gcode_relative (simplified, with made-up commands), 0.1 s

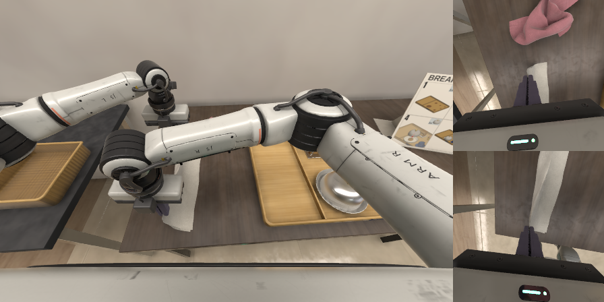R 278 176 925, -1 12 -99, 4 -99 -12, 2. L 521 184 923, -1 1 -100, 4 -100 -1, 2. Base. Head 0 52. Camera 145 0 1362, 62 0 -78, 0 -100 0

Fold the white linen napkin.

T1 G91 G1 X0.0 Y1.8 Z-0.4 A0.2 B0.0 C0.0 S4.7
T2 G91 G1 X0.1 Y1.3 Z-0.6 A0.0 B0.0 C0.0 S3.7
